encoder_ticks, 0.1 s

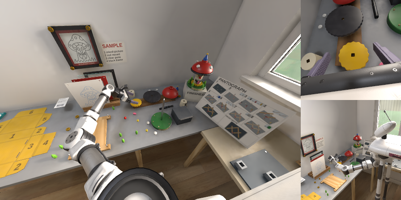R joints -43 73 80 67 65 68 66, 891 -63 855, 13 -75 -64, -99 -17 0, 110. Torso joints 618. Base. Head -16 43. Camera 250 -23 1416, 71 -20 -68, -27 -96 0
1558,2874,2957,2814,2793,2818,2804,110,618,0,0,2048,1868,2534

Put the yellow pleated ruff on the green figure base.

1559,2872,2959,2813,2795,2814,2803,110,618,0,0,2048,1868,2534
